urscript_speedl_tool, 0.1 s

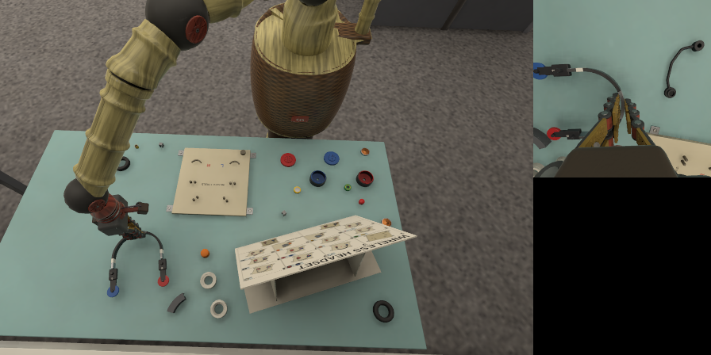R -384 835 245, -1 100 -1, -21 0 98, 9. Base. Camera 887, 2 88 47, 100 -2 0

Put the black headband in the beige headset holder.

speedl(in_tool([-0.113, 0.023, -0.045, -0.01, 0.03, -1.28]), a=5)
rq_move(254)
set_base([0.000, 0.000, 0.00])
